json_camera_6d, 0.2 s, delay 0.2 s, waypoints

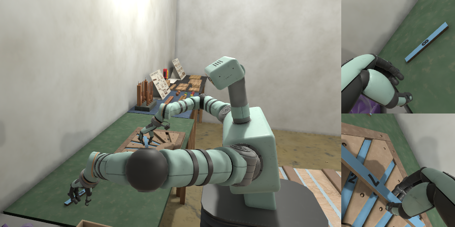R -129 157 1272, -5 91 40, -98 2 -18, 13, tips 13 27 104, 17 52 105, 3 53 105. L -309 308 839, -3 95 32, 92 15 -35, 26, tips 13 -21 104, 18 -59 105, 3 -59 105. Base. Camera 638, 4 -95 -32
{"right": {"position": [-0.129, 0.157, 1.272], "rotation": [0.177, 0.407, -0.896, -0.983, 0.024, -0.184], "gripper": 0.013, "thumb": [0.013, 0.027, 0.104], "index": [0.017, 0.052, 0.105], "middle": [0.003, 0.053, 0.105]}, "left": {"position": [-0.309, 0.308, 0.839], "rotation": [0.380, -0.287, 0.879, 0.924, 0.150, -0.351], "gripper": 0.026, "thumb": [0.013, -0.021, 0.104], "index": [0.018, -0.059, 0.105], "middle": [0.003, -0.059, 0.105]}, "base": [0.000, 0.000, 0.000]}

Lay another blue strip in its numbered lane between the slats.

{"right": {"position": [-0.114, 0.123, 1.376], "rotation": [0.310, 0.435, -0.845, -0.948, 0.073, -0.310], "gripper": 0.000, "thumb": [0.014, 0.040, 0.101], "index": [0.017, 0.043, 0.102], "middle": [0.003, 0.050, 0.103]}, "left": {"position": [-0.309, 0.308, 0.838], "rotation": [0.380, -0.288, 0.879, 0.924, 0.150, -0.351], "gripper": 0.026, "thumb": [0.012, -0.021, 0.104], "index": [0.018, -0.059, 0.106], "middle": [0.003, -0.059, 0.105]}, "base": [0.000, 0.001, 0.000]}
